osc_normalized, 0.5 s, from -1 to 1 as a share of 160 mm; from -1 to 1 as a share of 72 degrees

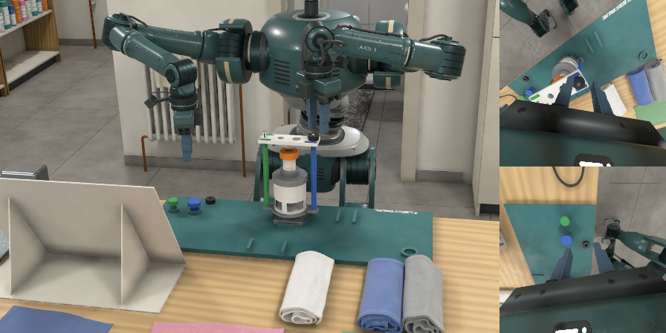R 380 -264 156, 0 0 -100, -97 -24 0, 40. L 426 73 261, 0 0 -100, 71 71 0, 34. Base. Camera 2061 303 886, -89 -22 -40, -22 98 -4

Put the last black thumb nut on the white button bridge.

[-0.035, 0.139, -0.263, -0.001, 0.002, 0.438, 0.27, 0.011, 0.556, 0.045, -0.001, -0.003, 0.091, 0.39, 0.000, 0.000, 0.000]
